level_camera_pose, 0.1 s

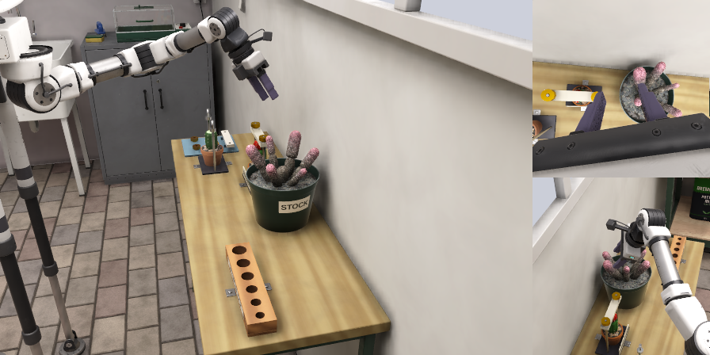R 5 390 1280, 52 85 -3, 45 -30 -84, 50. Camera 1455, 0 45 89, 100 0 0
R501598570552585497545470416050

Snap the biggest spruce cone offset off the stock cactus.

R512602563547588497548471417050
